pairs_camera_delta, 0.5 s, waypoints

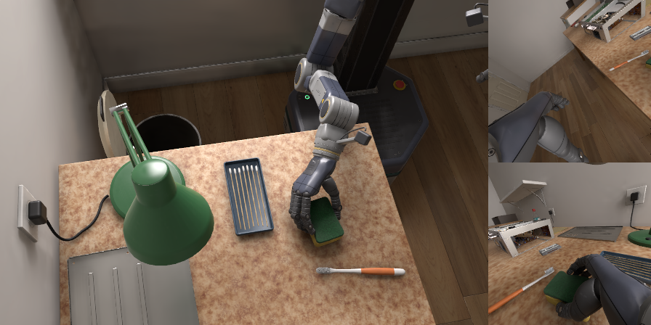R 172 128 1091, 27 93 26, -85 35 -39, 57, tips 15 12 125, 21 83 126, 4 83 125, -12 80 122, -27 82 109. L 502 -122 1006, -3 45 89, -25 -87 43, 96, tips 15 12 123, 21 -106 124, 4 -106 125, -13 -107 122, -28 -104 102. Camera 1810, 3 -45 -89

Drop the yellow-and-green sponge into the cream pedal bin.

R: position x=-4 y=-24 z=-20 rotation rx=-0.8 ry=+1.3 rz=-0.1 grip=-31 thumb thumb_x=+0 thumb_y=+18 thumb_z=-2 index index_x=+0 index_y=-13 index_z=-1 middle middle_x=+0 middle_y=-9 middle_z=-1 ring ring_x=+0 ring_y=-8 ring_z=+0 little little_x=+0 little_y=-7 little_z=-1 | L: position x=+0 y=+0 z=+0 rotation rx=-0.1 ry=+0.0 rz=+0.0
